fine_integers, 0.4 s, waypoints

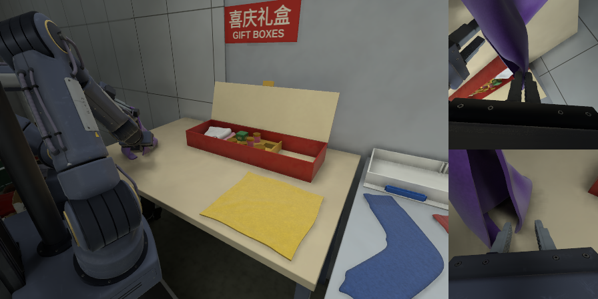R 333 213 54, 49 59 -64, 77 -64 0, 38. L 319 268 200, 78 0 -63, 38 80 47, 5. Base. Camera -6 -614 433, 62 65 -44, 72 -70 -3
33330,21267,5352,-23204,-10846,-10769,3797,31885,26826,19986,7183,21538,3414,470,0,0,0

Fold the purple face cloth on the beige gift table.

34829,23141,3207,-23201,-10847,-10778,3797,31885,26820,19995,7203,21525,3438,311,1,10,-1
